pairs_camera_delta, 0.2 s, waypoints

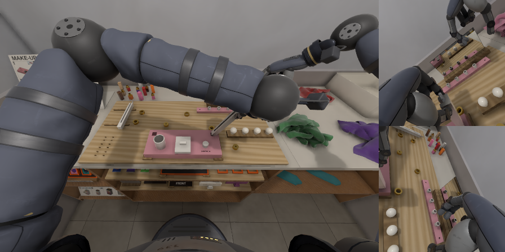R 306 -137 490, 0 67 74, -77 -48 43, 54, tips 15 13 124, 23 82 126, 6 81 125, -10 41 66, -21 39 59. L 159 -48 424, 3 45 89, -6 89 -45, 7, tips 16 -31 124, 15 -61 125, 7 -45 62, -10 -43 56, -22 -42 51. Base. Head 0 48. Camera 1307, 0 -67 -74

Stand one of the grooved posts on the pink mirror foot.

R: position x=+0 y=+0 z=+0 grip=-1 thumb thumb_x=+0 thumb_y=+0 thumb_z=+0 middle middle_x=+0 middle_y=+0 middle_z=+0 ring ring_x=+0 ring_y=+0 ring_z=+0 little little_x=+0 little_y=+0 little_z=+0 | L: position x=-6 y=-5 z=+2 rotation rx=-2.0 ry=+1.8 rz=-1.7 grip=-7 thumb thumb_x=+1 thumb_y=-8 thumb_z=-2 index index_x=+1 index_y=+8 index_z=-3 middle middle_x=+0 middle_y=+0 middle_z=+1 ring ring_x=+0 ring_y=+0 ring_z=+0 little little_x=+0 little_y=+0 little_z=+0
